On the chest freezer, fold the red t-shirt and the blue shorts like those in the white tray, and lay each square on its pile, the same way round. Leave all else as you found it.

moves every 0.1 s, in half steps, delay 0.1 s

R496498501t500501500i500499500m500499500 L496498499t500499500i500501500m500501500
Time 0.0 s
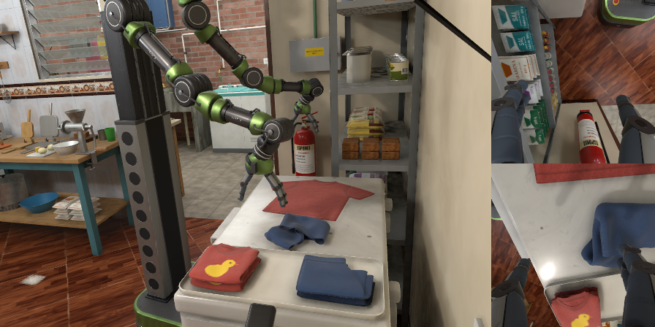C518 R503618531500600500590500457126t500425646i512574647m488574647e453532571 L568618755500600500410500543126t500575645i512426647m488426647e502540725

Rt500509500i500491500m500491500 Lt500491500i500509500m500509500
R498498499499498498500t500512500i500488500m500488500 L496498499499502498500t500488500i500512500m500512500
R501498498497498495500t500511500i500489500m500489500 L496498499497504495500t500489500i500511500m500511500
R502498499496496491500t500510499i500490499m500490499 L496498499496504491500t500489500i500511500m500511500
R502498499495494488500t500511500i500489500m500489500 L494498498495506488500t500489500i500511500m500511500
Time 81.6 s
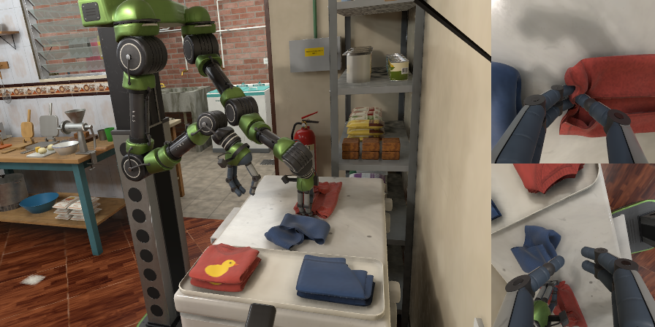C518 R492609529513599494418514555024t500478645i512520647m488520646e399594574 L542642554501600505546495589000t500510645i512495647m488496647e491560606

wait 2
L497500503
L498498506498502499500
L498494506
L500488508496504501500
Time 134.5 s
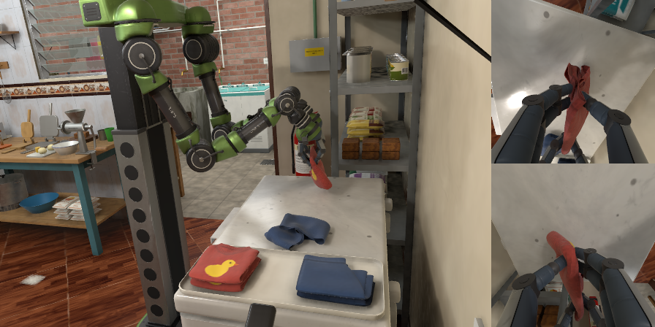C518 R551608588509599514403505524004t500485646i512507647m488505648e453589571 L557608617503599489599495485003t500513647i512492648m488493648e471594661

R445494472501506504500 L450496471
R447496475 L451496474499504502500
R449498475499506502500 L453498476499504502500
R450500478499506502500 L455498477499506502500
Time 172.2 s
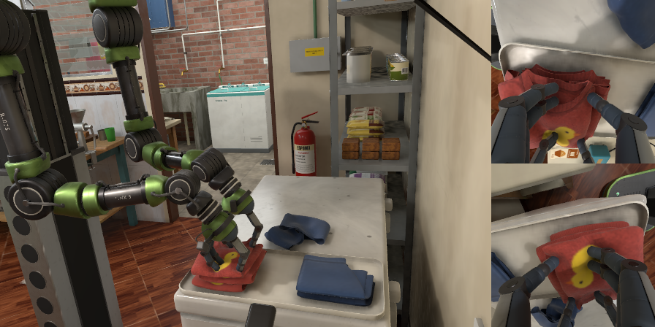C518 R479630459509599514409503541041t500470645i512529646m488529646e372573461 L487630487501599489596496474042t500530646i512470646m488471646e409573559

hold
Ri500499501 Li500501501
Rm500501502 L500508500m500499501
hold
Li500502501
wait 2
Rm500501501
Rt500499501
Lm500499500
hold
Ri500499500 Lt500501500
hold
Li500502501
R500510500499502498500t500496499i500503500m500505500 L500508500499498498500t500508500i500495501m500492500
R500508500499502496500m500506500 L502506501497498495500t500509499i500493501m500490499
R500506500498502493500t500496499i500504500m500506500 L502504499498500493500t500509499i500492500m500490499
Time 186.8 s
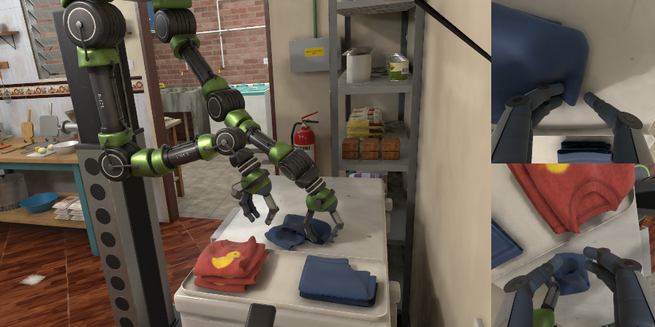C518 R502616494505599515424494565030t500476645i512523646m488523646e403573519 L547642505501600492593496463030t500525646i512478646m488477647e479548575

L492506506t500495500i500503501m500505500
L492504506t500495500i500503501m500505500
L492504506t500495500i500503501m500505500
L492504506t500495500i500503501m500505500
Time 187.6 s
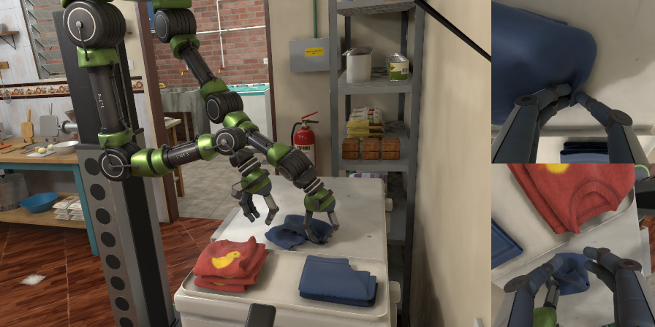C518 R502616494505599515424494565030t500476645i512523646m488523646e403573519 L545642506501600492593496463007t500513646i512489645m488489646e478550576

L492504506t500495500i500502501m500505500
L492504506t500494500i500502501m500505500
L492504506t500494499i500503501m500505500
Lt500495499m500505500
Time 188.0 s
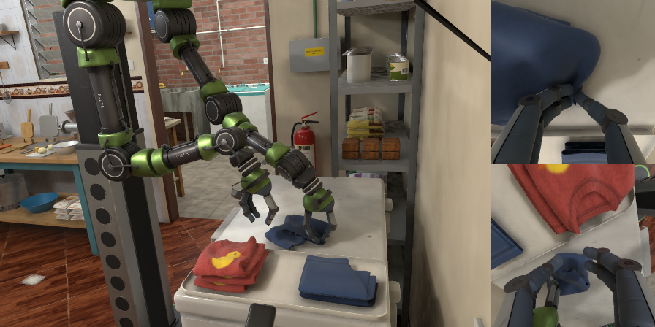C518 R502616494505599515424494565030t500476645i512523646m488523646e403573519 L545642506501600492593496463000t500509647i512492646m488493647e477551577

Lt500498499i500503501m500506500
Li500504501
Li500504500m500502499
Li500505500
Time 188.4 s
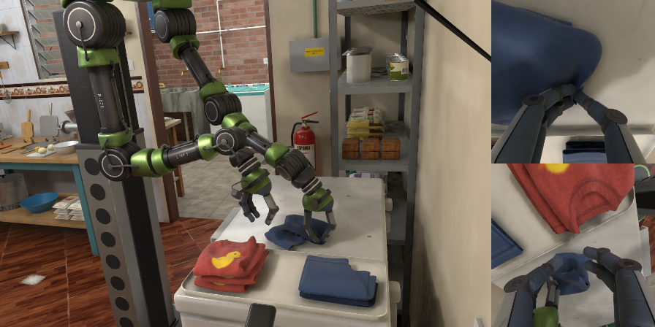C518 R501616494505599515424494565030t500476645i512523646m488523646e403573519 L544642506501600492593496463000t500510647i512495647m488496648e476552578

Lt500493497i500502499m500505498
Lt500487494i500506497m500510496
Lt500482491i500510495m500514494
Lt500481491i500511495m500514494
hold
Lm500513494
L496500507
L498494508
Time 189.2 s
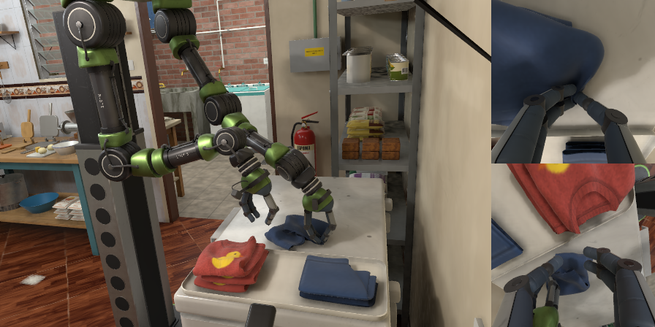C518 R502616494505599515424494565030t500476645i512523646m488523646e403573519 L544642506501600492593496463000t500509646i512496646m488497647e476552578

L499484510
L501472513
L502462515
L503460518
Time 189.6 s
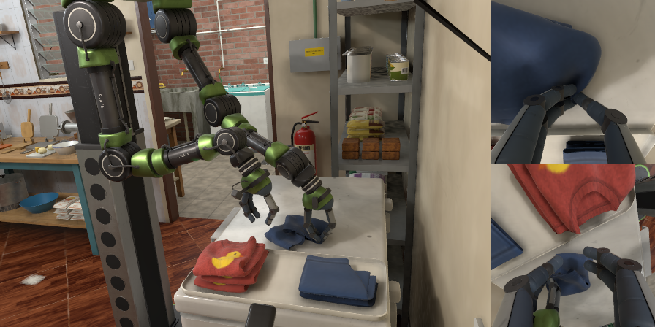C518 R502616494505599515424494565030t500476645i512523646m488523646e403574519 L544640507501600492593496463000t500508646i512496646m488497647e475553579

L507460521498500501500
L508464523496500501500
L509466525493500502500
L509468527491500502500
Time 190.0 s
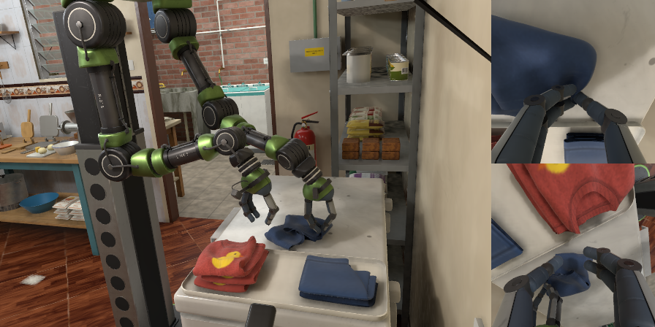C518 R502616494505599515424494565030t500476645i512523646m488523646e403573519 L546634510501600491593496463000t500508646i512496646m488497647e473557584

L512468530491500502500
L513472535491500502500
L515474537491500502500
L515478537493500504500
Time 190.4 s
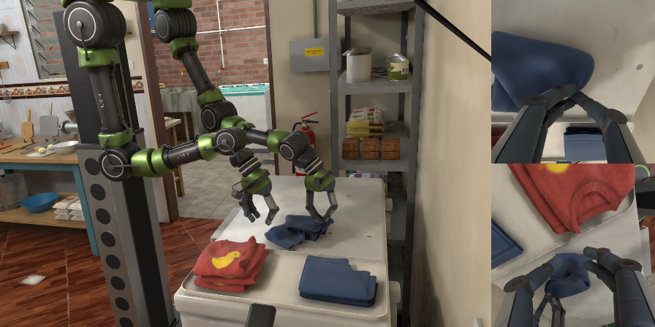C518 R502616494505599515424494565030t500476645i512523646m488523646e403573519 L548629514500599486593495464000t500508646i512496646m488497647e471560589

L512482530493500502500
L508488523
L503494513498500501500
hold
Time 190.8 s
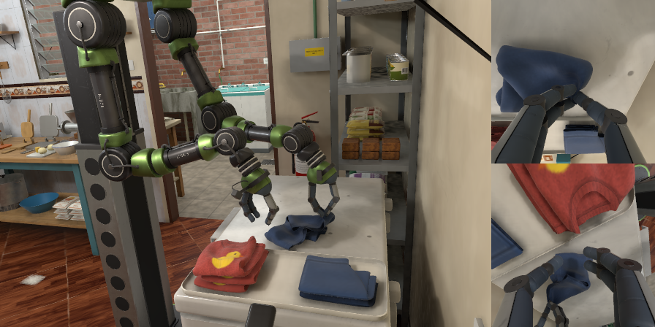C518 R502616494505599515424494565030t500476645i512523646m488523646e403573519 L550626519498598482593495464000t500508646i512496646m488497647e471562593

hold
hold
L499498502
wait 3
L498498499
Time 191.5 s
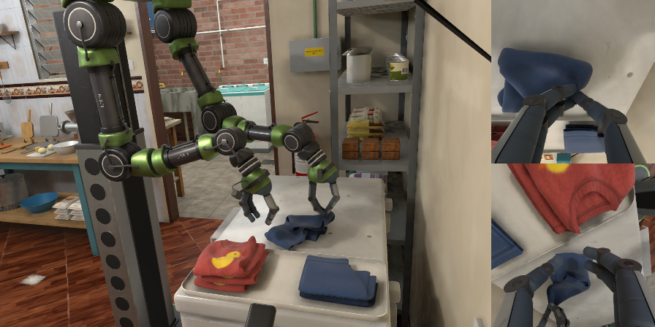C518 R502616494505599515424494565030t500476645i512523646m488523646e403573519 L550626520497598482593496464000t500508646i512496646m488497647e471562594

hold
hold
R505502504
R513506506
R528514512498504499500
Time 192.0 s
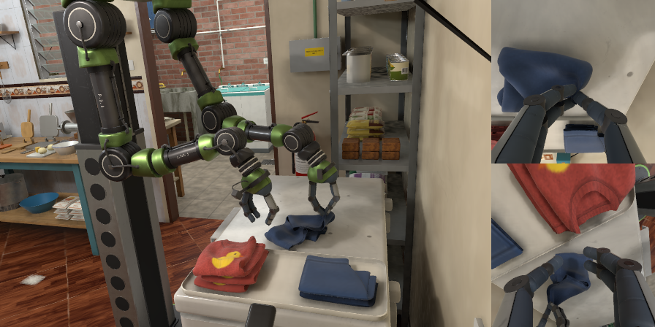C518 R502616494505599515424494565030t500476645i512523646m488523646e403573519 L550626520498598482593496464000t500508646i512496646m488497647e471562594

R541520518496506501500
R554528523494506500500
R559534525492506500500
R558538524492508498500
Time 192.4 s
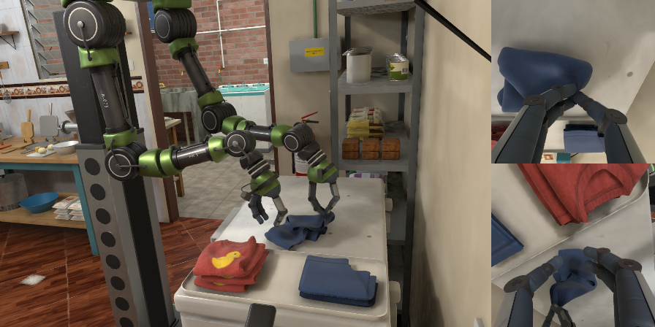C518 R509620496505599512426495567030t500476645i512523646m488523646e408573518 L550626520498598482593496464000t500508646i512496646m488497647e471562593

R552540523492508498500
R543540518492508498500
R535542516494508498500
R528544512
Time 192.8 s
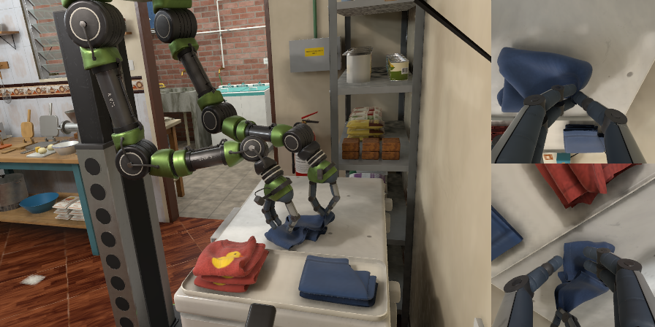C518 R518627500506600508429499570030t500476645i512523646m488523646e415573517 L550626520498598482593496464000t500508646i512496646m488497647e471562594

R523546508
R519546505
R513544504
R507540504
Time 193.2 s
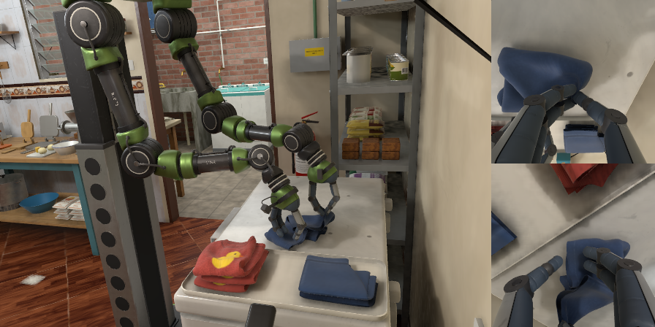C518 R521635501506600507430499572030t500476645i512523646m488523646e419572517 L550626520498598482593496464000t500508646i512496646m488497647e471562594

R501536502
R498532501
R498526501
R498518501
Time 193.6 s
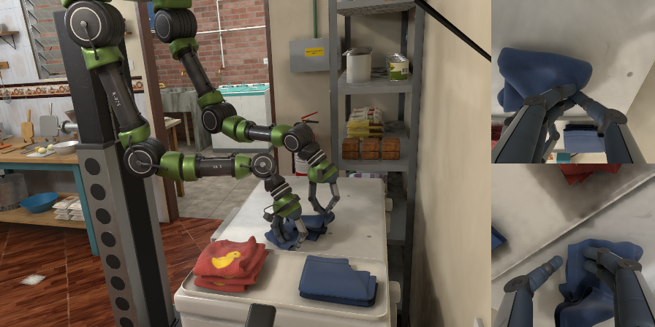C518 R522641501506600507430499572030t500476645i512523646m488523646e421572517 L550626520498598482593496464000t500508646i512496646m488497647e471562594

R498512501
Ri500500501
hold
R498504499
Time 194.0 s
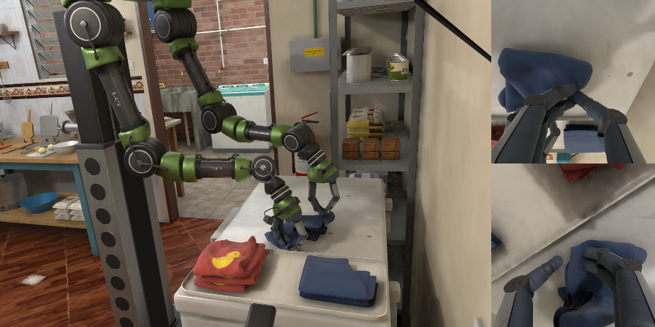C518 R522642501506600507430499572030t500476645i512523646m488523646e421572517 L550626520498598482593496464000t500508646i512496646m488497647e471562594

Rm500500501
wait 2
R498506501501500502500t500505500i500496500m500495500
R495506503503500505500
R495506505504500507500t500505500i500496500m500495500
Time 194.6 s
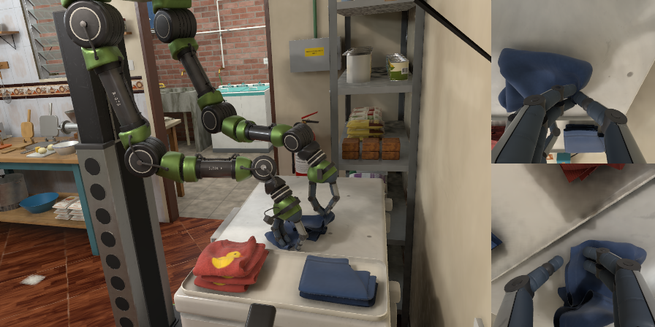C518 R522642501506600508430498571026t500478645i512522646m488521647e422572517 L550626520498598482593496464000t500508646i512496646m488497647e471562593

R493506504506500508500t500505500i500496500m500495500
R495506505507500506500t500505500i500496500m500495500
R492506506507500506500t500505500
Rt500505500i500496501m500495500
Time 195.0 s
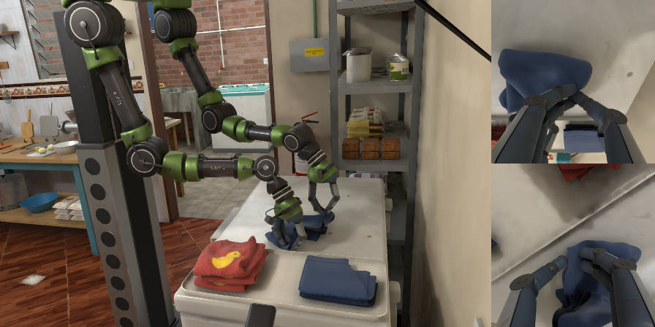C518 R522642502502599511430494571016t500484645i512517646m488516646e423571517 L550626520498598482593496464000t500508646i512496646m488497647e471562593

R490506507t500505500m500495500
R490506507501500502500t500505500i500496500m500495500
R489506509t500505500i500495500m500495500
R489506509t500505500i500495500m500495500
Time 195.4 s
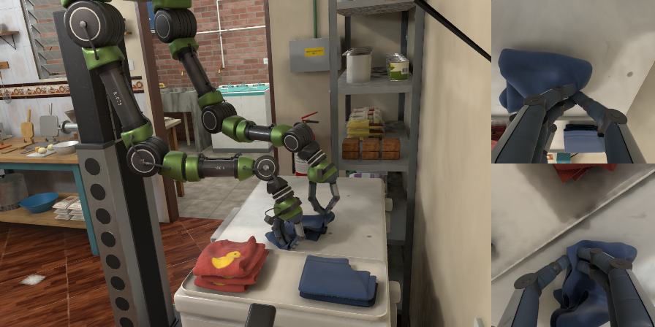C518 R521642502501599512430492571008t500488646i512513646m488512647e424571517 L550626520498598482593496464000t500508646i512496646m488497647e471562593

R490506507t500505500m500495500
R490506506t500506500i500495500m500495500
Rt500506499m500495500
Rt500507499i500495500m500494500
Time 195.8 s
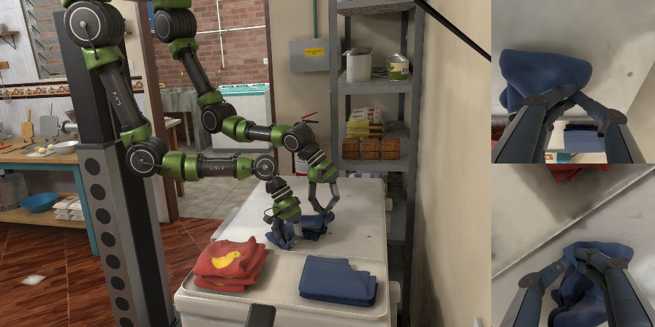C518 R520642503501599512430491571000t500491646i512509647m488508647e423571517 L550626520498598482593496464000t500508646i512496646m488497647e471562594

Rt500502499i500495500m500494499
Ri500494500m500498499
Ri500494500
Rt500507497i500497498m500495498
Rt500513494i500493496m500491496
Rt500518491i500489494m500487494
Rt500519491i500489495m500487494
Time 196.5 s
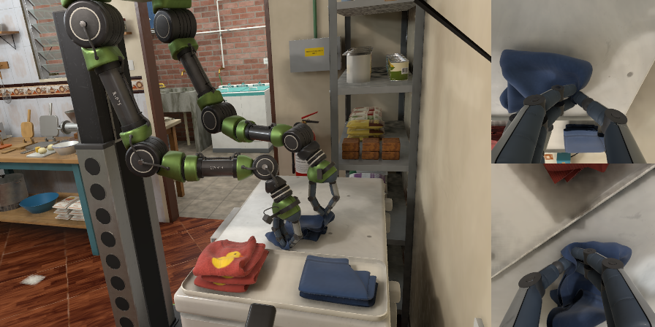C518 R520642503500599513430491571000t500491646i512506646m488506647e423571517 L550626520498598482593496464000t500508646i512496646m488497647e471562593

hold
hold
R495504503 L499496502
R493500502
R493496504 L501494502501498498500
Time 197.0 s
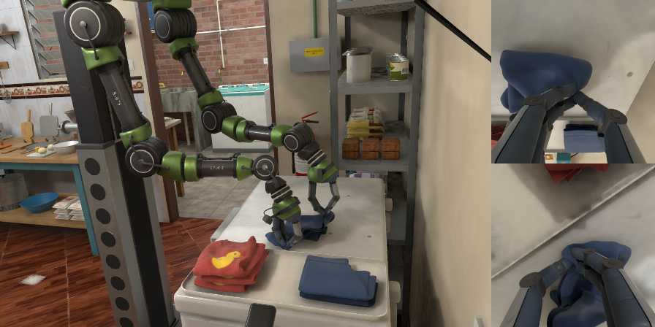C518 R520642503500599513430491571000t500493646i512505646m488505647e423571517 L550626520498598482593496464000t500508646i512496646m488497647e471562594

R490490506499500498500 L503490505
R490480507499502498500 L504486507501496498500
R487472511499502496500 L506482510501496498500
R486464513499502496500 L507478512501496496500
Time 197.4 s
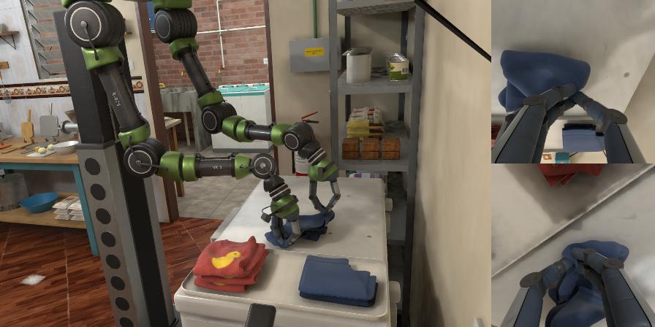C518 R519640504501599512431492572000t500493646i512505646m488505646e421572517 L551625520499598482594495465000t500508646i512496646m488497647e471562594

R485460517499502496500t500516492 L508476515501494496500
R484452518500502494500 L510472517502494494500
R481448522500504494500 L511470520502494494500
R478444525500504494500 L512466522502494494500
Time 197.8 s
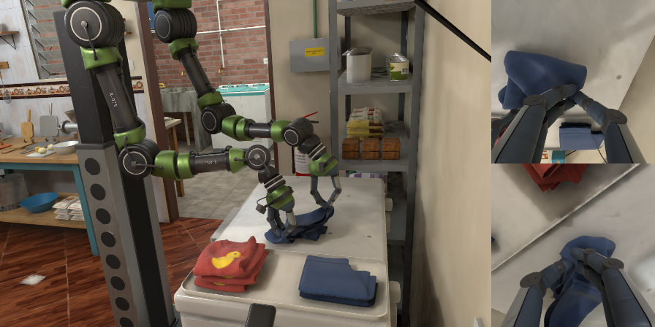C518 R517634506504599512431494572000t500493646i512505646m488505646e417572518 L553621522501599483594493468000t500508646i512496646m488497647e470563595

R476444527500504494500 L512464524502492494500
R475442530502504492500 L511460528501492496500
R474442532504506493500 L510458530502490494500
R475440537506506493500 L511456534500490494500
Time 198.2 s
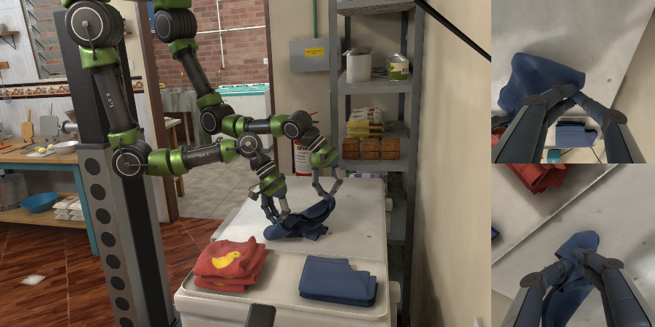C518 R514625511509599512433497574000t500493646i512505646m488505646e411573519 L555615526505599484595491472000t500508646i512496646m488497647e469563596

R475440539508506494500 L511458536500490494500
R474440542508506494500 L510456538500492494500
R473438546508508494500 L510456540502492494500
R471438550508508494500 L509454542502492494500
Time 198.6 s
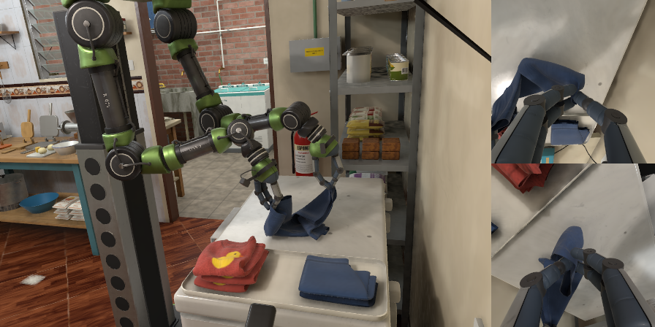C518 R510615517513598515436497576000t500493646i512505646m488505646e406573519 L557608532509598484596487477000t500508646i512496646m488497647e468565599

R473438553508506494500 L509454544500490494500
R475440553507506496500 L510454546499490496500
R475442553507506496500 L510454546500490494500
R477446554508508494500 L510454546500490494500
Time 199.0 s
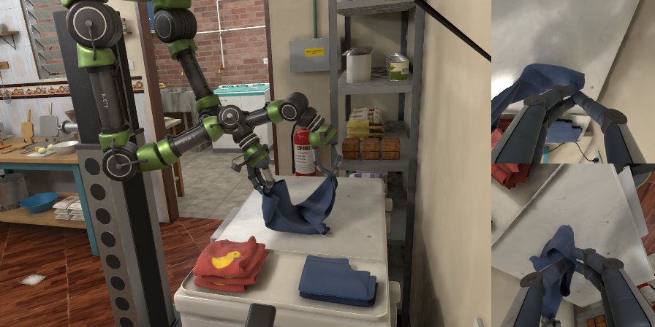C518 R506605525517597519439496579000t500493646i512505646m488505646e403573519 L559601539513598484597484482000t500508646i512496646m488497647e467566601

R477448552508506494500 L510456546500490494500
R480450550506506493500 L511458549500490494500
R482450551508506494500 L511460549502490494500
R484452550508508494500 L511462551502490494500
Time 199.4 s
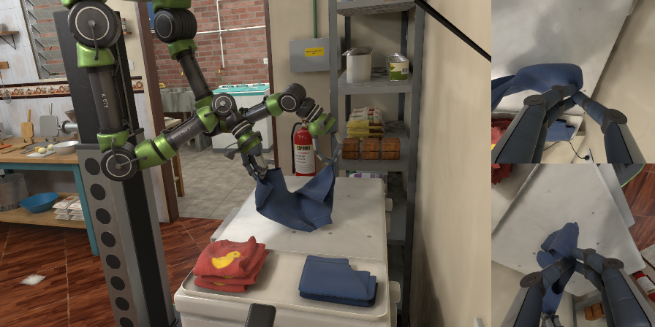C518 R503597534521595521441495581000t500493646i512505646m488505646e402573519 L561594546517597485597481487000t500508646i512496646m488497647e466567604

R484454550508508494500 L511462551500490494500
R486456550507508496500 L510462553500490494500
R485458552507506496500 L512462555500490494500
R488458551508506494500 L511464557500490494500
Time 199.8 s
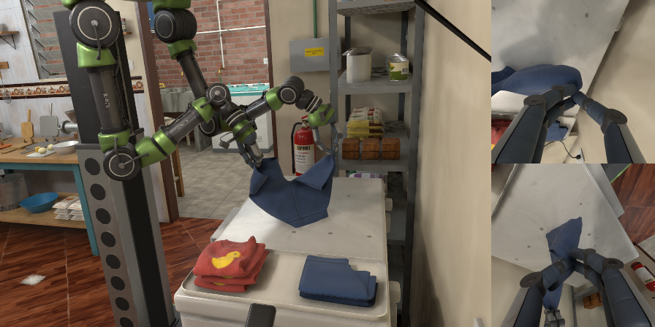C518 R501590542525594524445493583000t500493646i512505646m488505646e402573519 L563588555521597486597477493000t500508646i512496646m488497647e465567606

R487460553508506494500 L511466557500490494500
R490460551508508494500 L511466557500488494500
R489460553508508494500 L511464559500488494500
R491462554508508494500 L510466561500488494500
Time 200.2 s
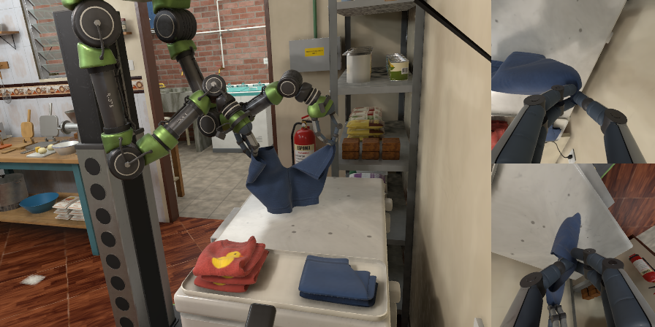C518 R499583550529592527448492585000t500493646i512505646m488505646e405573520 L566583564525596487597474499000t500508646i512496646m488497647e465568609

R492466552507506496500 L510466561500490494500
R494468550507506496500 L511470559500490494500
R495470546505506495500 L510472555500492494500
R497474541505506495500 L509476548499492496500
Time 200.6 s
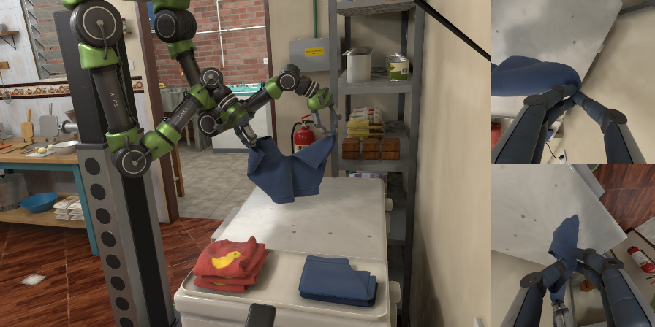C518 R499578559533590529451490587000t500493646i512505646m488505646e408573522 L568578574529595488596471505000t500508646i512496646m488497647e464569611

R497480534505504495500 L507480541501494496500
R496484528505504497500 L505484535501494496500
R496488522 L503486528
R498490516502502499500 L500490521501496498500
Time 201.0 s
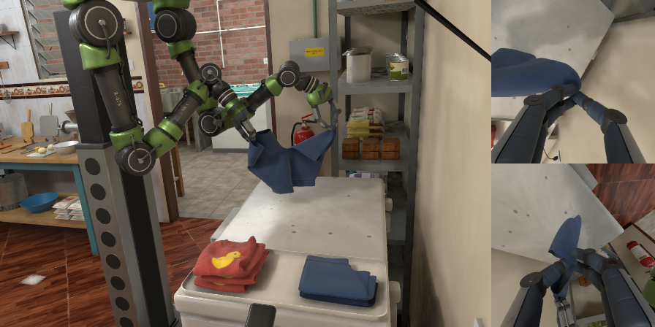C518 R499574564536588531453488588000t500493646i512505646m488505646e411573524 L570575580532594489595469508000t500508646i512496646m488497647e464569613

R497492510 L501492513
R498496506
hold
hold
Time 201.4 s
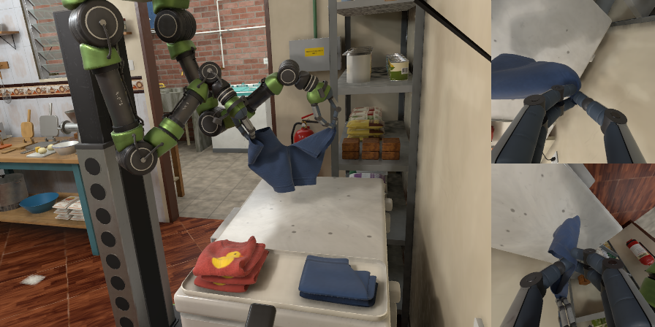C518 R499574566537588531454488588000t500493646i512505646m488505646e412573525 L570574583532594490594468509000t500508646i512496646m488497647e465569613

hold
hold
R496498499
R495498496 L496498499
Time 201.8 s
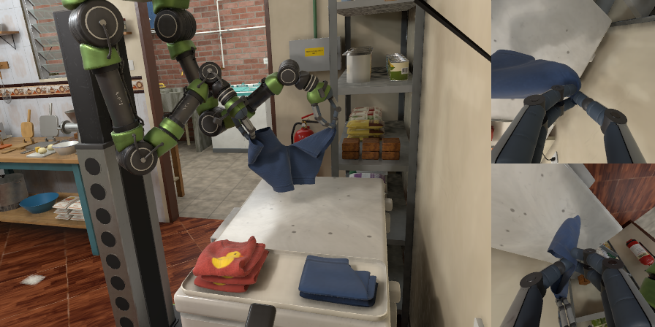C518 R499574566537588531454488588000t500493646i512505646m488505646e412573525 L570574583532594490594468509000t500508646i512496646m488497647e465569613

hold
hold
L496498499
hold
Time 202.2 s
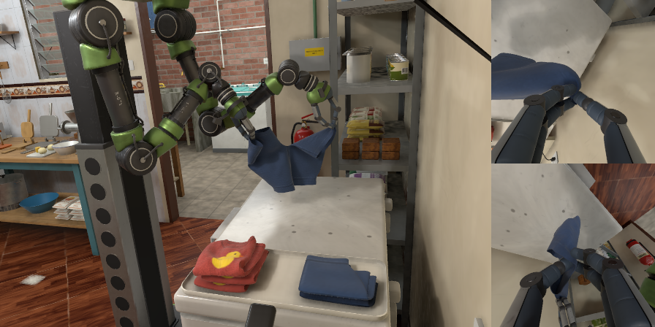C518 R499574566536588531454488588000t500493646i512505646m488505646e412573525 L570574582532594490594468509000t500508646i512496646m488497647e465569613

hold
hold
hold
hold
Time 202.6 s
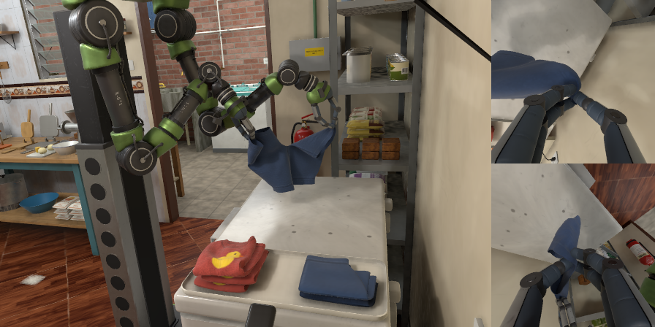C518 R499574566536588531454488588000t500493646i512505646m488505646e412573525 L570574582532594490594468509000t500508646i512496646m488497647e464569613

hold
hold
hold
hold
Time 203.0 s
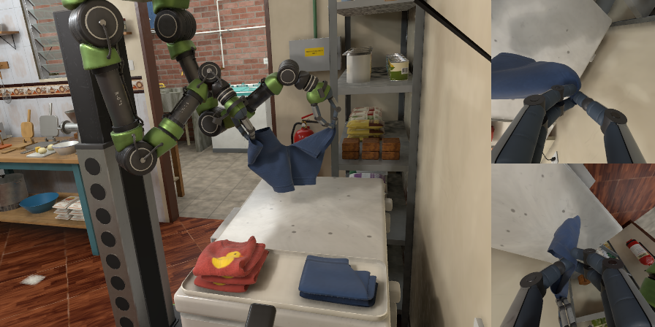C518 R499574566536588531454488588000t500493646i512505646m488505646e412573525 L570574582532594490594468509000t500508646i512496646m488497647e464569613

hold
hold
hold
hold
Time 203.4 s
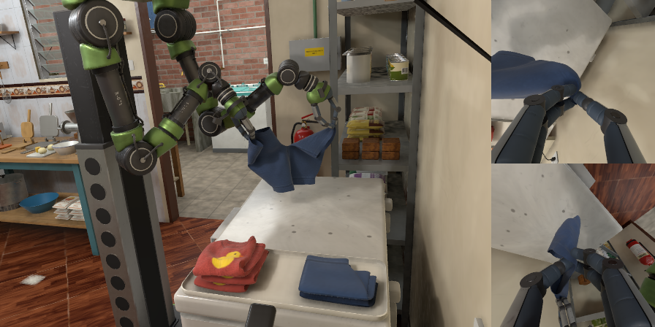C518 R499574566536588531454488588000t500493646i512505646m488505646e412573525 L570574582532594490594468509000t500508646i512496646m488497647e464569613

hold
hold
hold
hold
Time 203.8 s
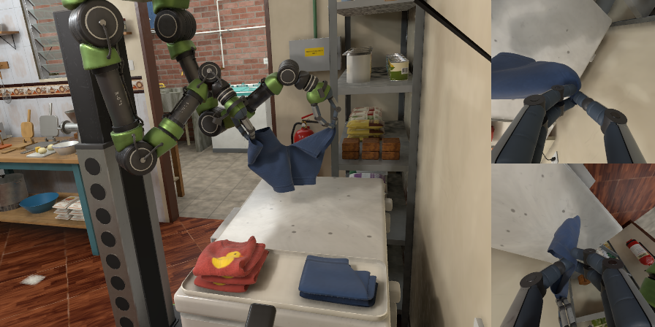C518 R499574566537588531454488588000t500493646i512505646m488505646e412573525 L570574582532594490594468509000t500508646i512496646m488497647e464569613

hold
R499500502 L496500499
R501502504500502500500 L496502499
R506506508502502501500 L496506499
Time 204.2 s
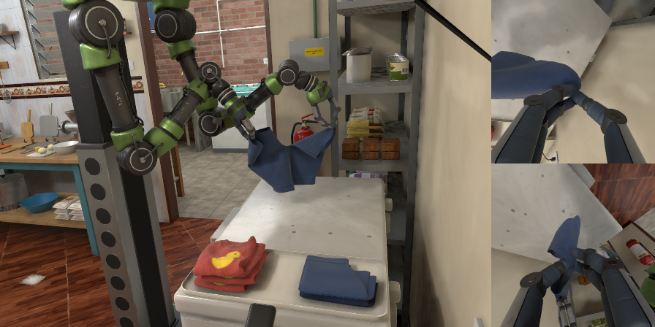C518 R499574566537588531454488588000t500493646i512505646m488505646e412573525 L570574582532594490594468509000t500508646i512496646m488497647e464569613

R509512513503504503500 L496510501500502500500
R514518516505504504500 L496516501
R517522521507506506500 L494522498502504501500
R519528522509508507500 L493528496501504502500
